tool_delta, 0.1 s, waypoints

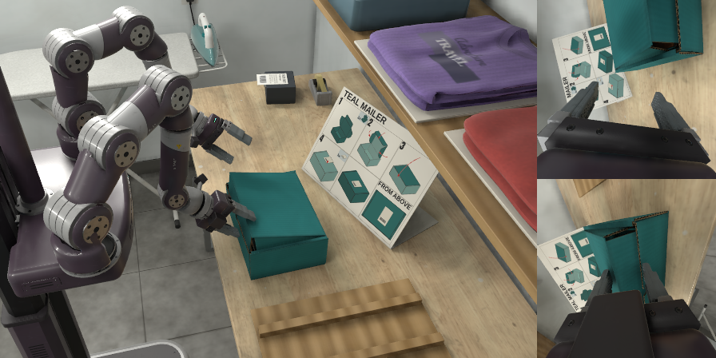R -67 1049 1020, 71 68 20, -65 74 -19, 56. L -88 1009 1283, 81 57 -12, -55 82 19, 94. Base. Camera 1186, 0 66 75, 100 0 0

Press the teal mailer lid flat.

R500527519504501500499 L491498496500499499500 B500499500
